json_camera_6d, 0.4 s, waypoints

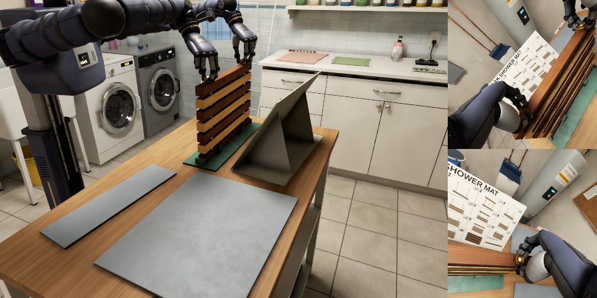R -52 -226 1002, 1 89 46, 64 35 -68, 16, tips 13 31 124, 24 63 125, 6 61 124, -10 43 56, -22 42 51. L 73 -343 1225, 2 89 46, -64 -34 69, 14, tips 23 -33 123, 24 -62 125, 5 -61 125, -10 -43 56, -22 -42 51. Base. Camera 550, -1 -89 -46
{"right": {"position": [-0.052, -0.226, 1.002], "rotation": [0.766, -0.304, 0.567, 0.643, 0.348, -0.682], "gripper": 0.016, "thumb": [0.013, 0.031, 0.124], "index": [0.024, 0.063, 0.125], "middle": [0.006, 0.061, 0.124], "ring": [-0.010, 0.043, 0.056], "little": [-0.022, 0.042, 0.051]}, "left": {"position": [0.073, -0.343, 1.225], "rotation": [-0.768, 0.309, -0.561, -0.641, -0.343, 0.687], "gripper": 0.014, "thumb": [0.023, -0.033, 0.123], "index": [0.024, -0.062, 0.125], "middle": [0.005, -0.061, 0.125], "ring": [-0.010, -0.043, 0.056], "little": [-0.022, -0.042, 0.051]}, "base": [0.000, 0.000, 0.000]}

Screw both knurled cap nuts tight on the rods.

{"right": {"position": [-0.051, -0.227, 1.003], "rotation": [0.769, -0.299, 0.565, 0.639, 0.349, -0.685], "gripper": 0.018, "thumb": [0.013, 0.029, 0.124], "index": [0.024, 0.065, 0.125], "middle": [0.006, 0.063, 0.124], "ring": [-0.010, 0.043, 0.055], "little": [-0.022, 0.042, 0.051]}, "left": {"position": [0.073, -0.344, 1.227], "rotation": [-0.771, 0.303, -0.561, -0.637, -0.350, 0.687], "gripper": 0.015, "thumb": [0.023, -0.031, 0.123], "index": [0.024, -0.063, 0.125], "middle": [0.005, -0.062, 0.125], "ring": [-0.010, -0.043, 0.055], "little": [-0.021, -0.042, 0.051]}, "base": [0.000, 0.000, 0.000]}
